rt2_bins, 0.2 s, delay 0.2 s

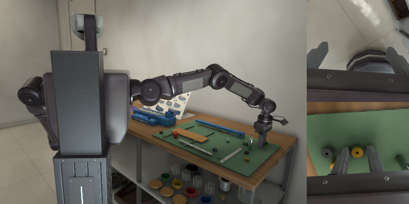R 195 -822 784, -1 0 -100, -66 75 0, 33. L 554 185 648, 0 0 -100, 0 -100 0, 110. Base. Camera -749 -184 1237, 97 -7 -23, -7 -100 2

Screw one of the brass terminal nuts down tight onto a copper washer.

0 128 128 128 128 128 128 255 128 128 128 128 128 128 0 128 128 128
